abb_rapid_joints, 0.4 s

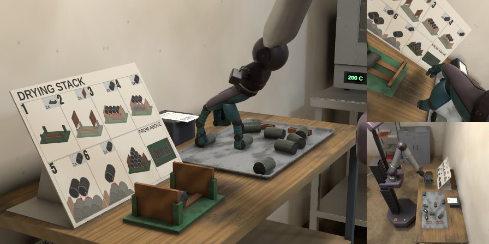R joints -15 29 -10 128 8 -13 2, 482 49 115, 0 0 -100, 100 -3 0, 74, tips 15 2 124, 24 91 126, 6 91 125, -10 40 66, -21 39 60. Torso joints 760. Base. Camera -153 1231 502, 51 -82 -25, -85 -53 -1
MoveAbsJ [-15.5,28.9,-9.6,127.6,8.0,-12.8,2.2], vmax, fine, tool0;
g_MoveTo 74.1;
Set_thumb [14.5,2.0,124.3];
Set_index [24.0,90.7,125.7];
Set_middle [5.9,91.3,125.3];
Set_ring [-9.9,39.8,65.8];
Set_little [-21.1,38.7,60.0];
Set_torso [760.2];
Set_base [0.0,0.0,0.0];

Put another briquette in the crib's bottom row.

MoveAbsJ [18.5,30.1,4.2,127.9,-15.7,-15.0,6.1], vmax, fine, tool0;
Set_thumb [14.6,1.1,124.3];
Set_index [24.0,91.1,125.7];
Set_middle [5.9,91.8,125.3];
Set_ring [-10.0,39.8,65.6];
Set_little [-20.8,38.6,60.1];
Set_base [0.0,0.1,0.0];
